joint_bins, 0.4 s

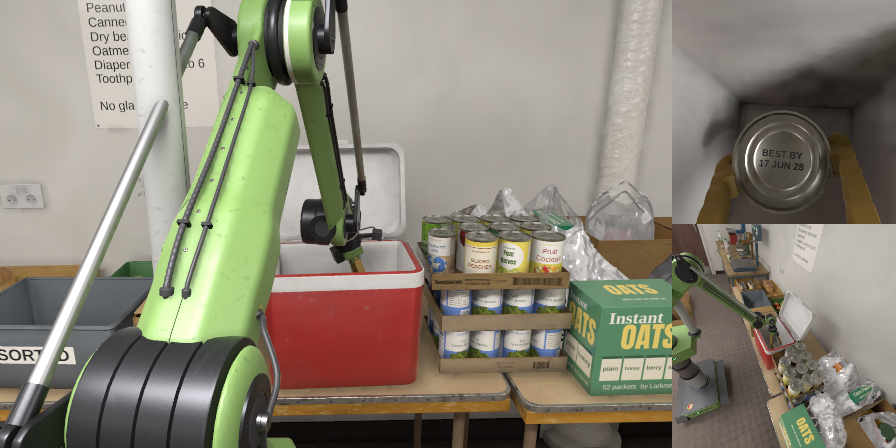R joints -80 49 139 -19 81 64, 271 793 879, 33 10 -94, 29 -96 0, 82. Torso joints 315. Camera 186 -368 1412, 0 96 -28, 100 -1 -2

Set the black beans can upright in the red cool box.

128 142 141 128 128 128 167 128
